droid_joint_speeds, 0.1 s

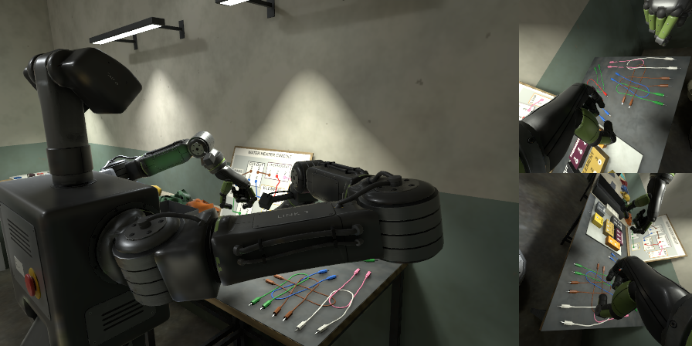R joints 107 55 -101 116 100 -51 -15, 440 -127 209, 13 -5 -99, 31 95 -1, 16, tips 17 25 107, 17 69 108, 6 43 74, -10 40 66, -21 39 60. L joints 85 42 -68 105 77 -79 25, 498 111 240, -5 4 -100, -79 60 6, 16, tips 17 -25 107, 17 -69 108, 6 -44 75, -10 -40 66, -21 -39 60. Torso joints 401. Base. Camera -181 -620 564, 71 67 -21, 68 -74 -4

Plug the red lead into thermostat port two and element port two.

[-0.20, -0.69, 0.21, -0.39, 0.39, -0.11, -0.14, 0.91, 0.000, 0.000, 0.000, 0.000, 0.000, 0.000, 0.000, 0.000, 0.000, 0.000, 0.000, 0.000, 0.000, 0.000, 0.000, -0.10, -0.15, 0.03, -0.33, 0.33, 0.09, -0.92, 0.91, 0.000, 0.000, 0.000, -0.002, 0.009, 0.005, -0.001, 0.000, -0.013, 0.000, 0.001, -0.013, 0.000, 0.000, 0.000, 0.000, 0.000, 0.000, 0.00]
